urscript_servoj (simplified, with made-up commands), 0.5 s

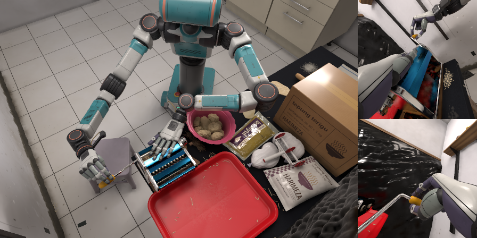R joints 86 24 -24 44 131 -48 -72, 888 -172 171, 49 78 -39, 45 15 88, 16, tips 15 30 122, 24 60 122, 6 62 122, -7 29 64, -17 31 56. L joints 108 31 -94 115 15 -67 82, 692 -28 61, 46 -11 -88, -83 29 -47, 26, tips 55 -104 74, 27 -140 92, 4 -150 97, -18 -141 93, -39 -120 81. Torso joints 21. Camera 1139 115 976, -55 -10 -83, -18 98 0
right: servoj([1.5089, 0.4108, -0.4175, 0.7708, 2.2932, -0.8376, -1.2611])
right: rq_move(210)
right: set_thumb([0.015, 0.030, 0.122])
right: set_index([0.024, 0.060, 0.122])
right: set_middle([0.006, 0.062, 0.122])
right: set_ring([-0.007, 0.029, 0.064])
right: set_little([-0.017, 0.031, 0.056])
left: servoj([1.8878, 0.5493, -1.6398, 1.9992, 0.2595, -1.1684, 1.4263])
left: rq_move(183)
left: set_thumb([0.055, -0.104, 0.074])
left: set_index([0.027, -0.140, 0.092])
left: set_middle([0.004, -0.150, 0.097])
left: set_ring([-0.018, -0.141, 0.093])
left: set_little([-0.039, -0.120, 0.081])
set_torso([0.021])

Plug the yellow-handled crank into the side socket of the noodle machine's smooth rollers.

right: servoj([1.5085, 0.4060, -0.4148, 0.7617, 2.2930, -0.8412, -1.2679])
right: rq_move(250)
right: set_thumb([0.016, 0.046, 0.117])
right: set_index([0.023, 0.054, 0.120])
right: set_middle([0.005, 0.055, 0.120])
right: set_ring([-0.008, 0.029, 0.063])
right: set_little([-0.016, 0.031, 0.057])
left: servoj([1.8752, 0.5494, -1.6499, 1.9573, 0.3609, -1.1208, 1.4082])
left: rq_move(224)
left: set_middle([0.011, -0.122, 0.119])
left: set_ring([-0.017, -0.139, 0.096])
left: set_little([-0.042, -0.106, 0.094])
set_torso([0.019])
